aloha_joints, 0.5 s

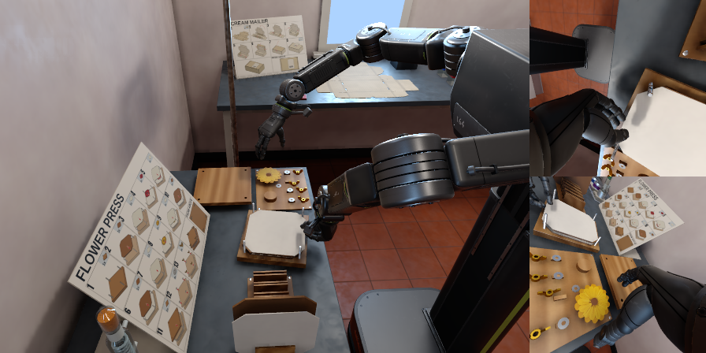R joints 68 67 -93 86 104 -33 -34, 534 -344 108, 0 0 -100, 77 64 0, 81, tips 12 -11 103, 20 89 104, 5 90 105, -8 34 55, -18 33 50. L joints 92 9 -138 95 83 -18 -121, 457 -37 51, 54 -61 -58, 66 -13 75, 12, tips 12 -27 104, 20 -51 105, 5 -52 105, -8 -34 55, -18 -33 50. Torso joints 762. Base. Camera 596 610 736, -3 -79 -61, -100 4 0
[1.600, 0.159, -2.417, 1.663, 1.444, -0.306, -2.111, 0.15, 0.012, -0.027, 0.104, 0.020, -0.051, 0.105, 0.005, -0.052, 0.105, -0.008, -0.034, 0.055, -0.018, -0.033, 0.050, 1.191, 1.167, -1.624, 1.497, 1.816, -0.573, -0.589, 1.00, 0.012, -0.011, 0.103, 0.020, 0.089, 0.104, 0.005, 0.090, 0.105, -0.008, 0.034, 0.055, -0.018, 0.033, 0.050, 0.762, 0.000, 0.000, 0.000]

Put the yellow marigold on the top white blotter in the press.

[1.597, 0.161, -2.415, 1.655, 1.478, -0.302, -2.148, 0.15, 0.012, -0.027, 0.104, 0.020, -0.051, 0.105, 0.005, -0.052, 0.105, -0.008, -0.034, 0.055, -0.018, -0.033, 0.050, 1.191, 1.167, -1.624, 1.497, 1.816, -0.573, -0.590, 1.00, 0.012, -0.011, 0.103, 0.020, 0.089, 0.104, 0.005, 0.090, 0.105, -0.008, 0.034, 0.055, -0.018, 0.033, 0.050, 0.762, 0.000, 0.000, 0.000]
